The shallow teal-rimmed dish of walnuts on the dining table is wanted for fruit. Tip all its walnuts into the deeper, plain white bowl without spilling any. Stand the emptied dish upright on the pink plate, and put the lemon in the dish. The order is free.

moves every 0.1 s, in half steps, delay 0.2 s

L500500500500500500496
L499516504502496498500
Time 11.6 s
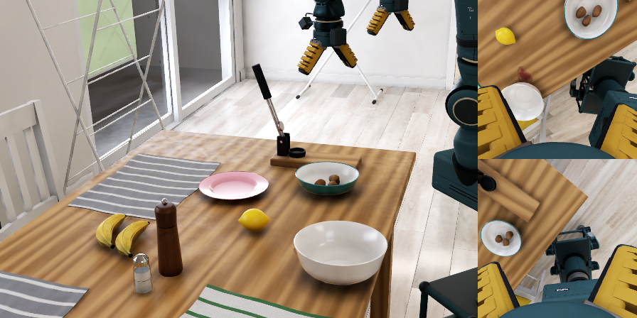C523 R608600718500600500591500541087e678540673 L550603627500600500591500541087e612527575

L493540511505492493488
L489568520509486489500
L486590528512480486492
L486600530514478484500
L486606532514478484491
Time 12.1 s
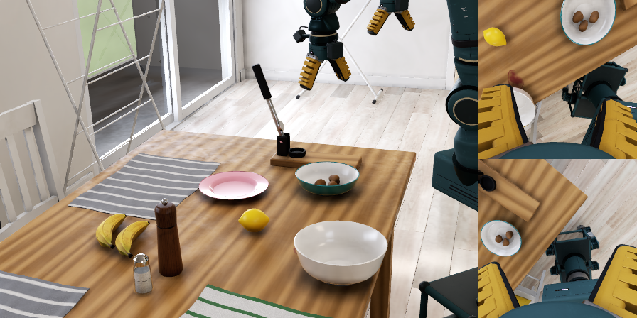C523 R608600718500600500591500541087e678540673 L549614630506600504588493547072e606528579

L484604532514478484500
L484604532514476484491
L484604532516476484500
L484602530516478484491
L484602530514478484500
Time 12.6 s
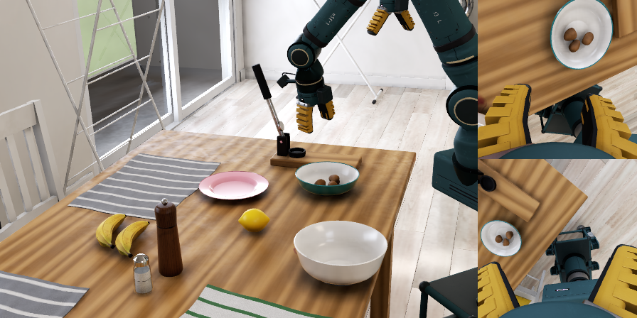C523 R608600718500600500591500541087e678540673 L545639638518597518575475561054e586534592

L486604530514478484494
L486592528512480486500
L489576524511482489500
L492548515509488493500
L497520506
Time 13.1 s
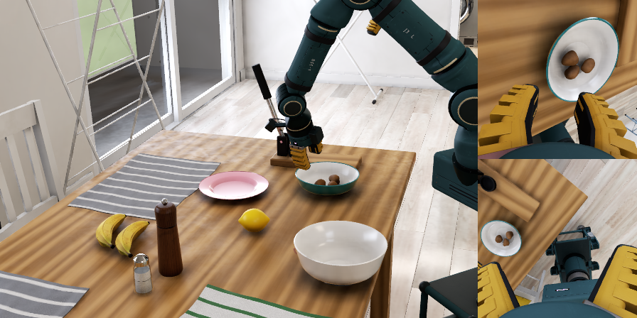C523 R608600718500600500591500541087e678540673 L541666645527590533557457570042e565550602

L500502502
hold
hold
L502516500
L504540499
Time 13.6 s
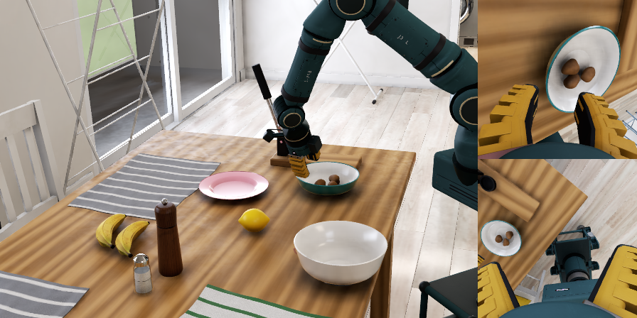C523 R608600718500600500591500541087e678540673 L540672648528588538552453571042e560556603

L509560505
L514570514
L517568520
L517554518500500502460
L512536515500500502460
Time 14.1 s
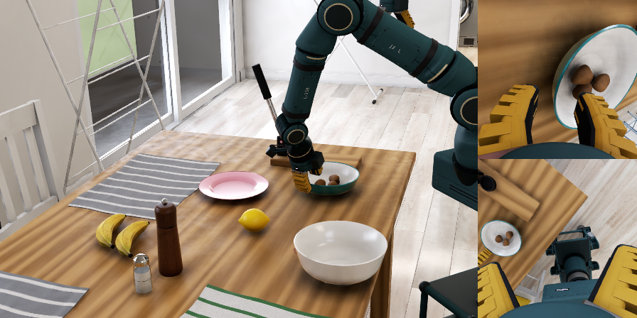C523 R608600718500600500591500541087e678540673 L543685649528588538552453571042e554564605

L505516507500500500460
L500504502
L500500500500500500472
hold
hold
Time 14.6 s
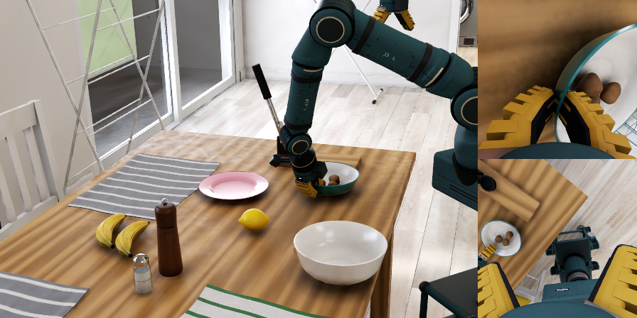C523 R608600718500600500591500541087e678540673 L545691652528588538552453571004e550570606

hold
hold
hold
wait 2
L502500498505500495500
L500498498511500490500
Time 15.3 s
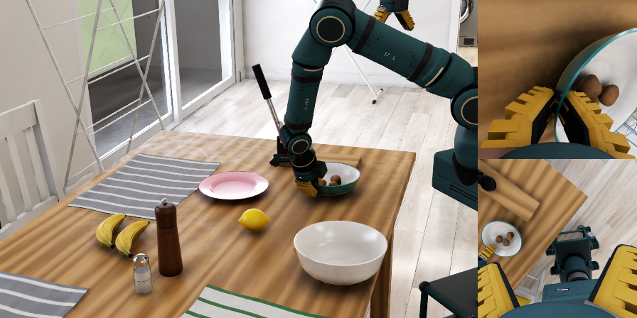C523 R608600718500600500591500541087e678540673 L545691652528588538552453571003e550570607

L500494498518500485500
L500486498524500483500
L499468496528500482500
L499450492526500484500
L500428486517500488500
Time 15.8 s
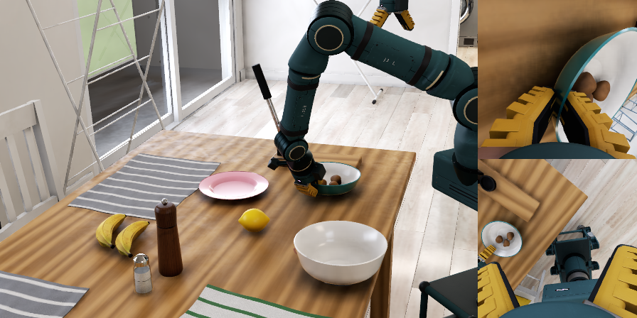C523 R608600718500600500591500541087e678540673 L545690652535580548547440565002e548574600

L503410473507498493500
L506414455500494498500
L509428434498488498500
L513452418496484499500
L514470407494482499500
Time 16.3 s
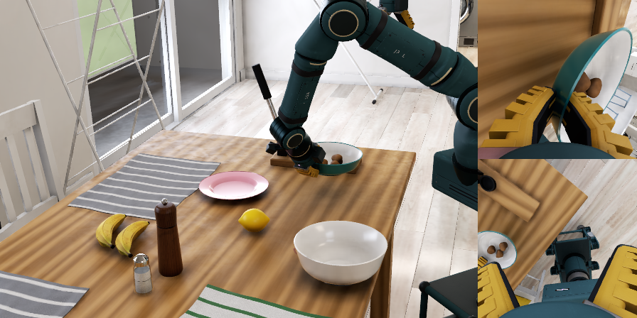C523 R608600718500600500591500541087e678540673 L545672646539572557541431560004e555562591

L517482403494480499500
L519488401494478499500
L519490403494480499500
L517488403494480499500
L517488399492478501500
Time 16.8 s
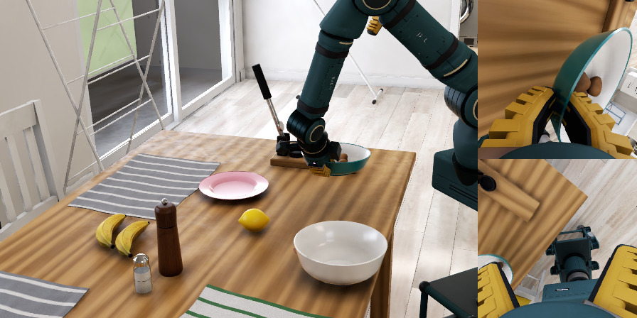C523 R608600718500600500591500541087e678540673 L549664624530576558531435569004e567549581

L517488399492478501500
L519490399494480499500
L517490403494480499500
L519490401492478501500
L519488399492478501500
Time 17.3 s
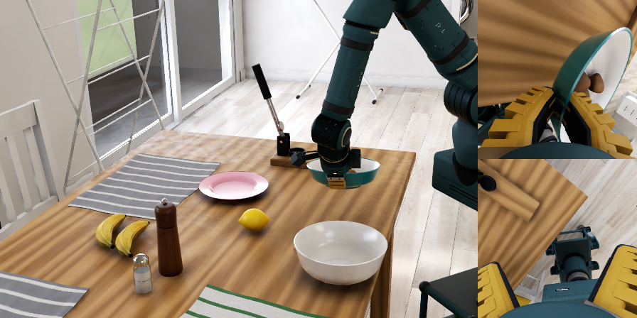C523 R608600718500600500591500541087e678540673 L554661595517581557516441579004e576543575

L519488401494480499500
L517488399494480499500
L517488401494480501500
L517488403494478501500e510504472
L519490399492478501500
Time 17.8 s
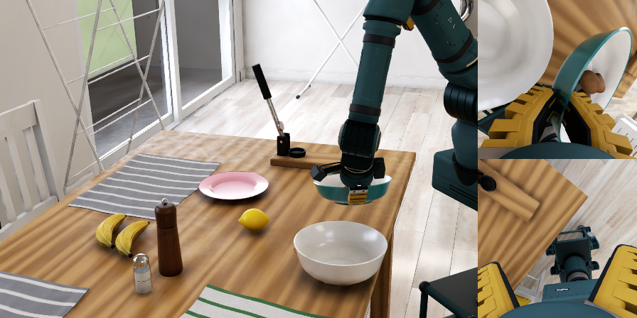C523 R608600718500600500591500541087e678540673 L559659568506585552500448585004e581541571

L519490401492478501500
L519488401494478501500
L519488401494480501500
L519488399492480501500
L517488401492480501500
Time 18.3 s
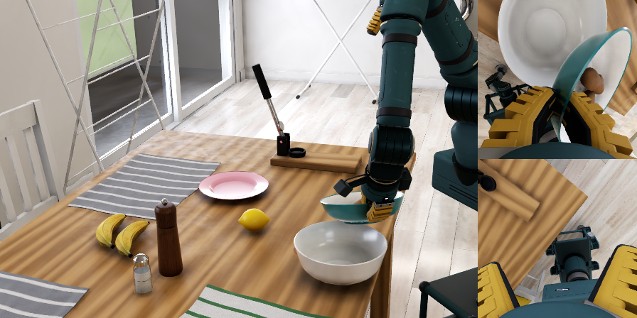C523 R608600718500600500591500541087e678540673 L563656545496588546484454587004e583543564

L517488403494478501500
L516490411494480501500
L514492425494484501500e491522475
L511492446496488503500
L506494473
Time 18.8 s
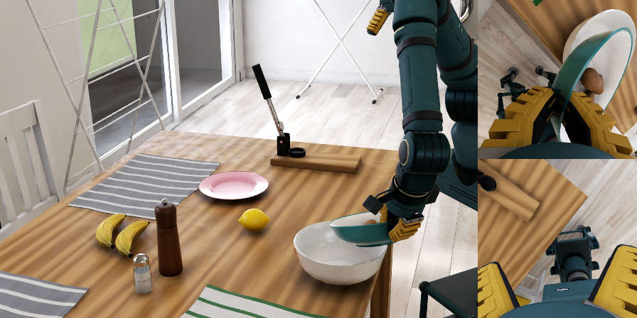C523 R608600718500600500591500541087e678540673 L569653516487592537467460585004e582547556

L503496490
hold
hold
L497492506496500497500
L496488513487500494500
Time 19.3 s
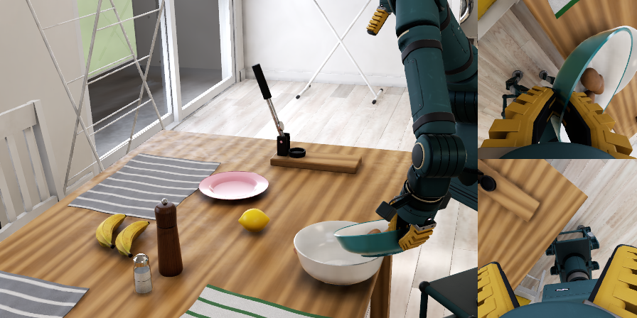C523 R608600718500600500591500541087e678540673 L570653509484593534462462585004e581550554

L493482521479500491500
L489478524472500488500
L487474526470500486500
L490474528468500484500
L488478530468500484500
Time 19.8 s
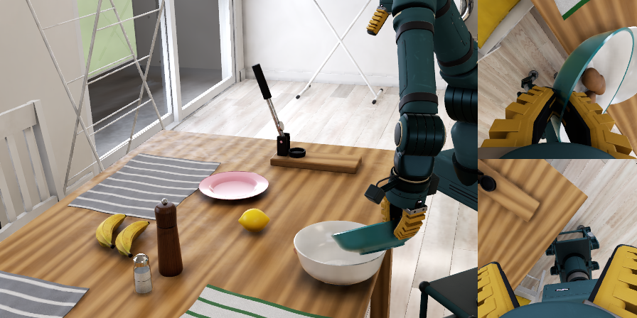C523 R608600718500600500591500541087e678540673 L568650513491598519460479589004e584543563

L486480532468500486500
L484482534468500486500
L485484536468500486500
L483484537466500484500
L483484537466500484500
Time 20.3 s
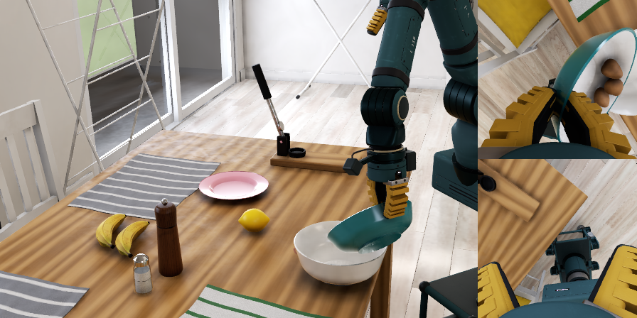C523 R608600718500600500591500541087e678540673 L565644522507599485460516590003e592534575

L484488534466500484500
L486492532466498486500
L486494532466498486500
L486496530468500484500
L486498530466500484500
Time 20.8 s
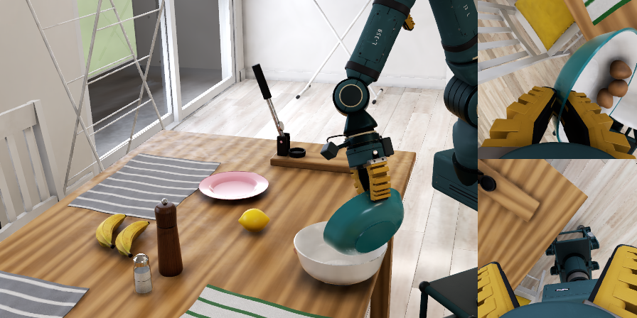C523 R608600718500600500591500541087e678540673 L560642531520587455464549579002e595532579

L486498530464500485500
L488498530466500484500
L488498528466500484500
L488496528466500484500
L488496528468500484500
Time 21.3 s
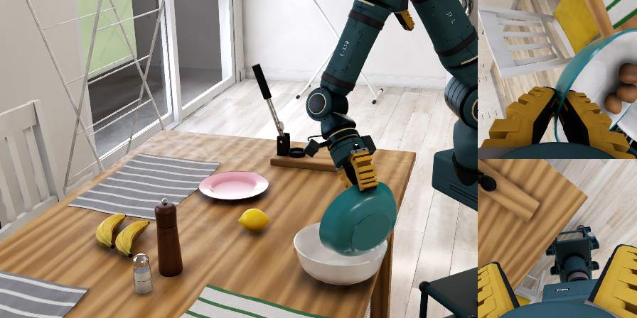C523 R608600718500600500591500541087e678540673 L557641539531565431473576560002e585536581

L489496524474500487500
L492498517479500491500
L497498510
L501498504496500499500
hold
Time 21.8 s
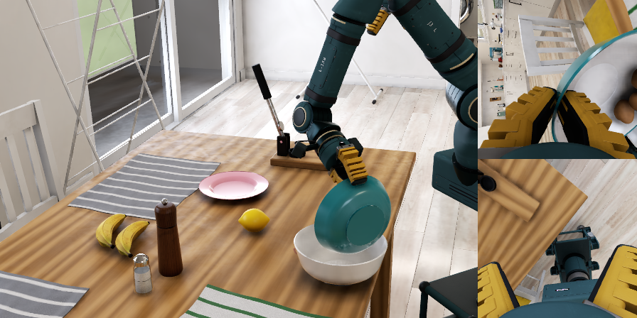C523 R608600718500600500591500541087e678540673 L554641545537543417483590539002e574543584

hold
L500500500498500498500
hold
L500498500
hold
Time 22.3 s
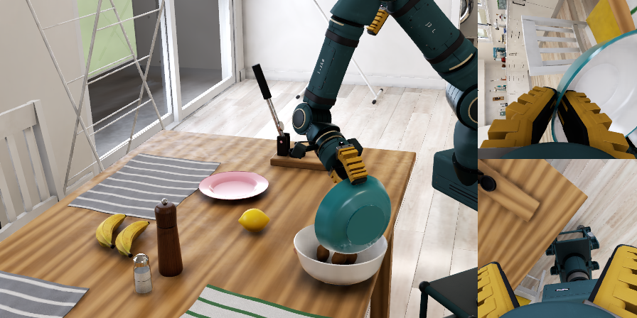C523 R608600718500600500591500541087e678540673 L554641545537541417483591538002e573544584

hold
hold
hold
hold
L505490491509500505500
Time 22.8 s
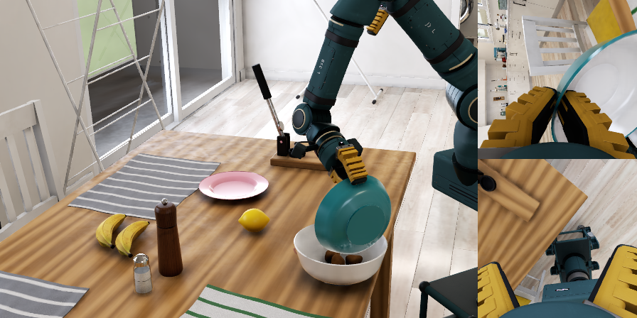C523 R608600718500600500591500541087e678540673 L554641545537541417483591538002e572544584

L510480483519500508500
L514470472528500512500
L516466468532500516500
L513468474536500515500
L504474487536502513500
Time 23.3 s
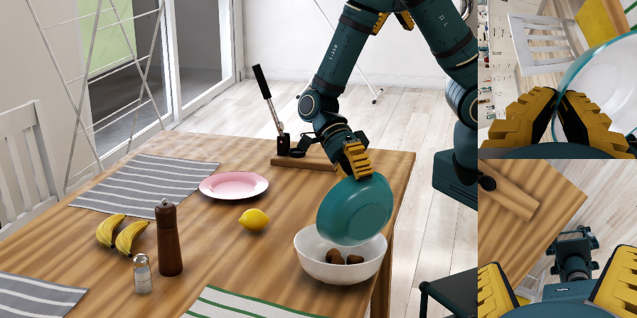C523 R608600718500600500591500541087e678540673 L556637540534556424477583551002e581538582

L488488514536504513500
L471500542538504511500
L455514571538506509500
L447524588537510507500
L442528596537510505500
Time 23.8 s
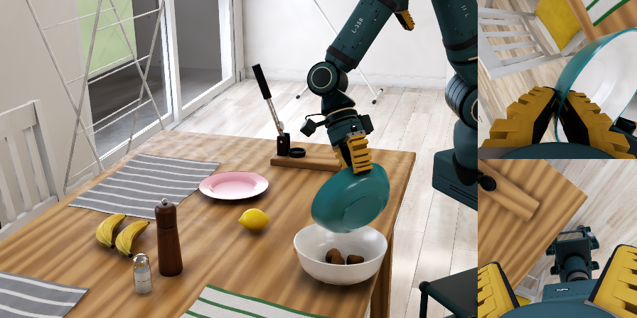C523 R608600718500600500591500541087e678540673 L554634543524581447471558576002e597531581

L442528596537510505500
L442528596537510507500
L443528598537510507500
L443528598537510505500
L442528596537510505500
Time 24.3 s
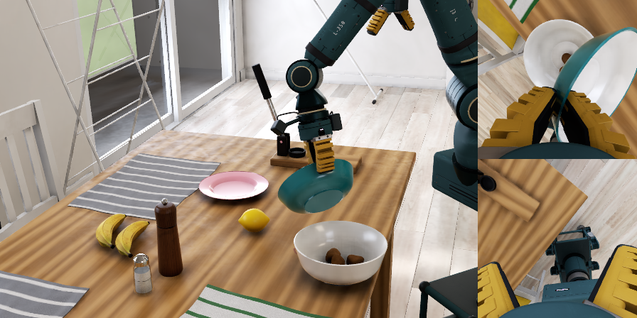C523 R608600718500600500591500541087e678540673 L540641566516594472475532592002e590533582

L441528599537510507500
L442528596537510507500e454530502
L442528596537510505500
L442528594537510505500
L441528601537510507500
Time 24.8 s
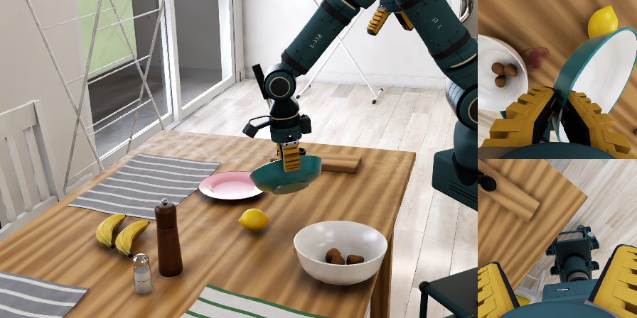C523 R608600718500600500591500541087e678540673 L523649594510599505484496599003e579540585

L443528598539510507500
L444528596539510505500
L442528596539510505500
L443528598537510505500
L444528596537508505500e442576490
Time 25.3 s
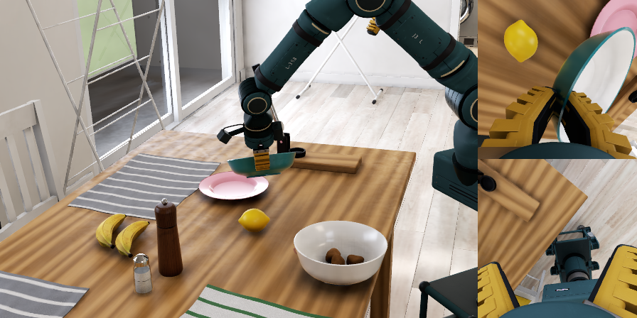C523 R608600718500600500591500541087e678540673 L507657620507593537495464593003e564551585

L446532594539508507500
L445540590537508507500
L454560579533508504500
L464578563527506503500
L480580535516504502500
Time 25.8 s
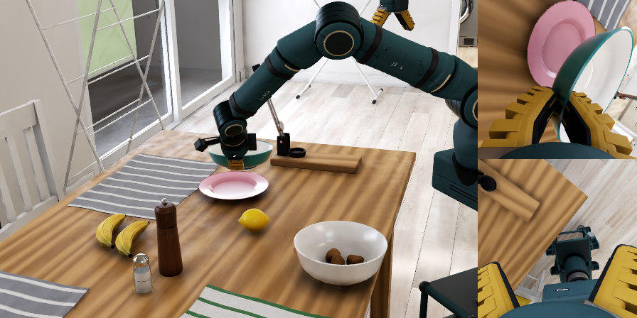C523 R608600718500600500591500541087e678540673 L492667644506577563505437577004e549572585

L492568515508502501500
L501538504
hold
hold
hold
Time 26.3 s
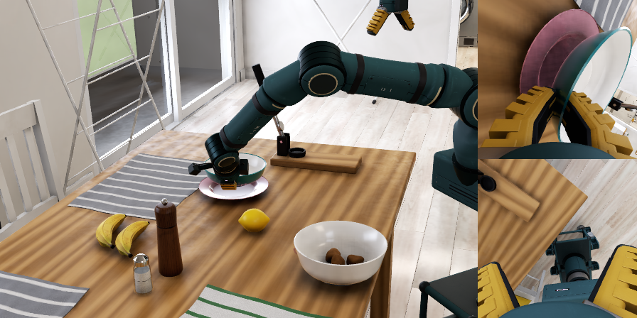C523 R608600718500600500591500541087e678540673 L488683651507572570508430571004e541592586

L500516500
L500532500
L500530500490500501500
L500516500478500503500
L503504504468500504500
R502500502 L502506502464500503500
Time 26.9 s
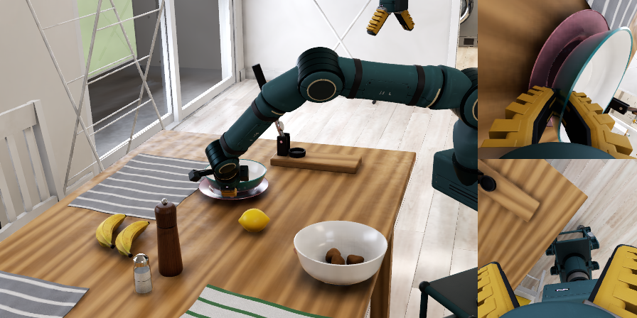C523 R607600718500600500591500541087e678540673 L488688651507574567507432573004e540595588

L500504502462500503500
L500504500462500505500
L500502500466500504500
L500504500472500502518
L500504500484500500500
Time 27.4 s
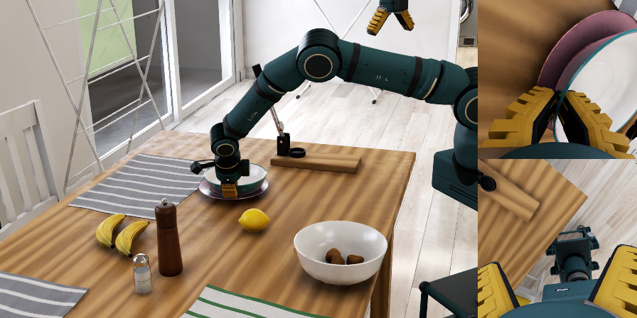C523 R608600718500600500591500541087e678540673 L489689651505589545509455589002e542588604

hold
L500504500498500500500
L500502500
hold
hold
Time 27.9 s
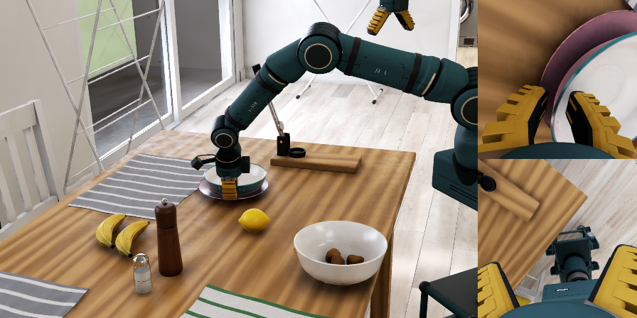C523 R608600718500600500591500541087e678540673 L488690651503596530510470595026e544586611

hold
hold
L499478492
L500450486
L499424480
L503418475497498496516
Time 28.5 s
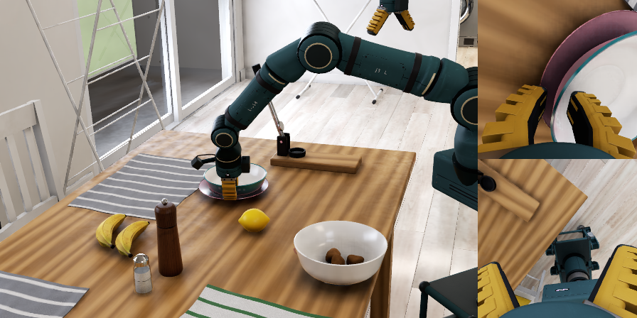C523 R608600719500600500591500541087e678540673 L488689651503596529510471595026e544585611

L509432448489494491500
L520454421482490488534
L526478404480488485500
L529492397478488483538
L529500397476488483500
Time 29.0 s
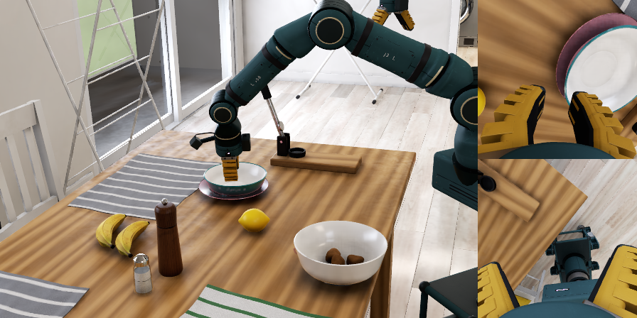C523 R608600719500600500591500541087e678540673 L490671639506597523505477597039e550571606

L527498402478488485511
L523498416480490487500
L516500437485492490500
L509502462491494493500
hold
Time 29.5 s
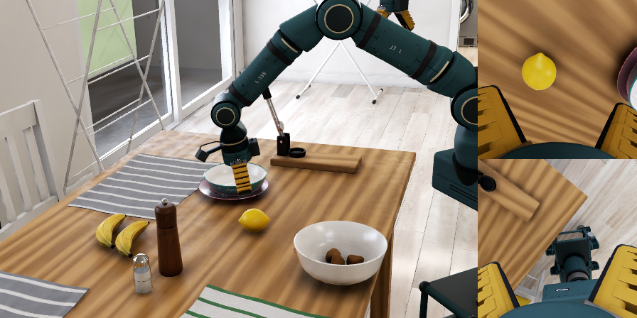C523 R608600718500600500591500541087e678540673 L498670614518598506492496600087e552566602

hold
hold
hold
hold
L504520499
L506542499
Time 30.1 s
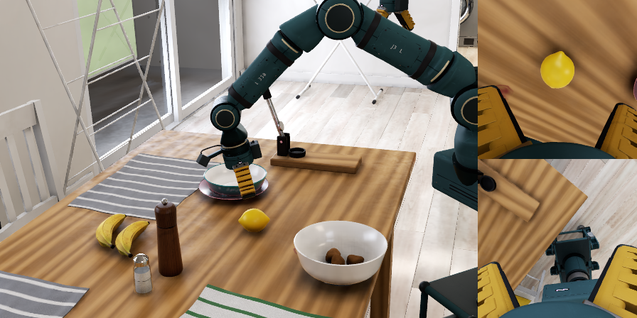C523 R608600718500600500591500541087e678540673 L499670609521598502489500599087e552566602

L508562501
L510568501
L512566500
L512562500
L512556500
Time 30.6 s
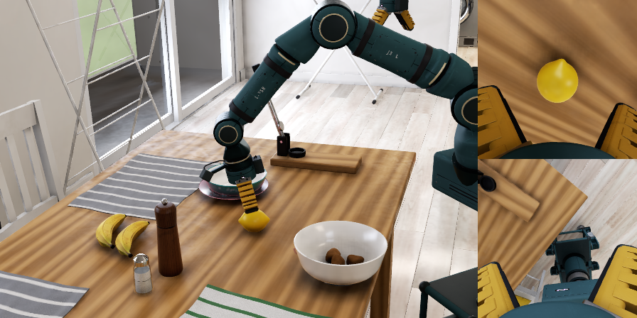C523 R608600718500600500591500541087e678540673 L500679609521598502489500599087e549572603

L510546501500500500460
L506526501500500500460
L502510502500500500460
hold
hold
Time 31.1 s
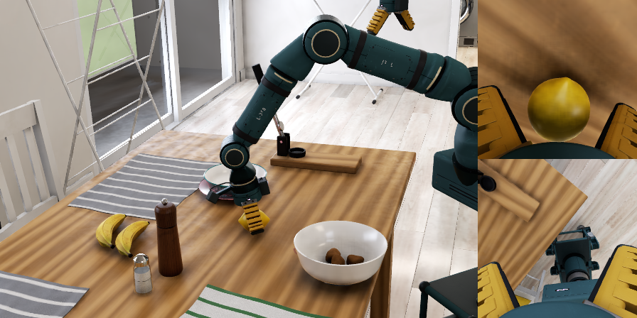C523 R608600718500600500591500541087e678540673 L503694609521598502489500599087e545580603

hold
hold
L500500500500500500460
L500500500500500500460
L500498500500500500490
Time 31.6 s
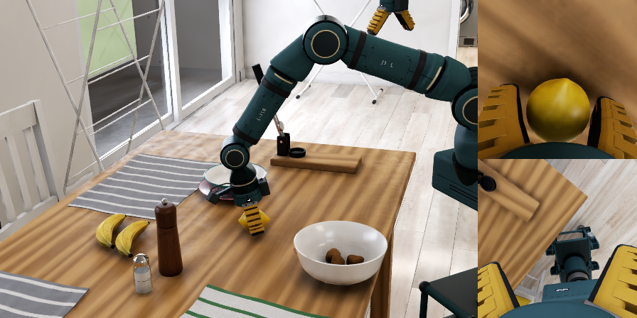C523 R608600718500600500591500541087e678540673 L503694609521598502489500599057e545580604

L500498500500500500490
L500498500500500500490
L500496500
L500472500
L498442502
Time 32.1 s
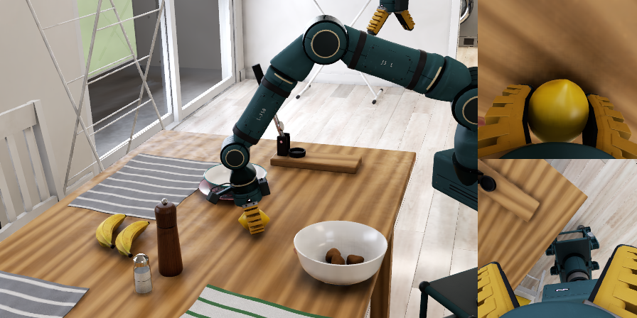C523 R608600718500600500591500541087e678540673 L503694609521598502489500599050e545580604

L498414512
L496406529
L490426560
L486454591
L482480607
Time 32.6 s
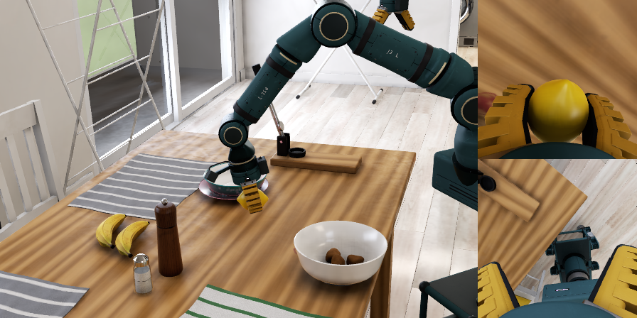C523 R608600718500600500591500541087e678540673 L503679612520598503489500599050e550569604

L481494612
L481500614
L481500614
R500500500 L481500616
L481504612
